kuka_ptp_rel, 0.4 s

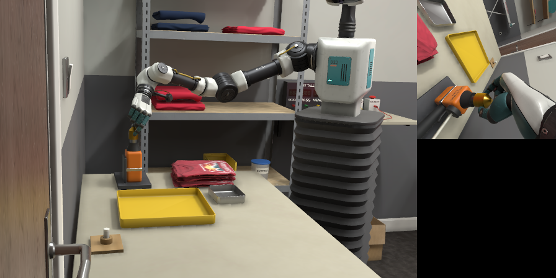R joints 46 49 53 64 -74 -86, 555 -613 200, 34 -31 -89, 66 75 -1, 19, tips 15 23 124, 15 69 125, 6 45 62, -10 43 56, -22 41 51. Torso joints 393. Base. Camera 1970 397 539, -88 -44 -20, -46 89 4

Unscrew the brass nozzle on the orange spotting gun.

PTP_REL {A1 -6.38, A2 -3.53, A3 11.15, A4 -21.21, A5 6.42, A6 40.09}
GRIP(27.9)
SET_thumb({thumb_x 0.1, thumb_y -7.3, thumb_z 0.4})
SET_index({index_x -0.4, index_y 10.3, index_z 0.7})
SET_middle({middle_x 0.0, middle_y -1.5, middle_z 6.1})
SET_ring({ring_x 0.2, ring_y -2.3, ring_z 4.9})
SET_little({little_x -0.4, little_y -1.0, little_z 3.5})
